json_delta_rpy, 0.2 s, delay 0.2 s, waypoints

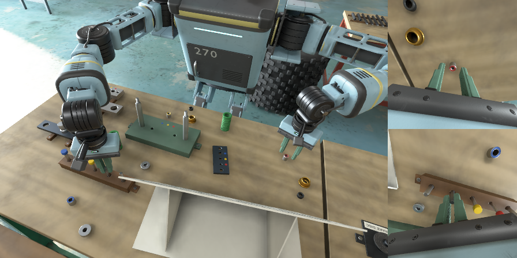R 651 -169 64, -1 0 -100, 50 -87 -1, 9. L 364 337 46, 1 1 -100, -38 -93 -1, 32. Base. Camera 923 186 617, -67 -22 -71, -35 94 4

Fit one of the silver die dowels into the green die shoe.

{"right": {"position": {"x": -20.3, "y": 1.4, "z": 69.9}, "rotation": {"roll": 0.1, "pitch": -0.1, "yaw": -0.1}, "grip": 0.00}, "left": {"position": {"x": -0.2, "y": 0.0, "z": 0.1}, "rotation": {"roll": -0.3, "pitch": 0.2, "yaw": 0.1}}, "base": {"forward": -0.5, "left": 0.5, "turn_left": 0.0}}
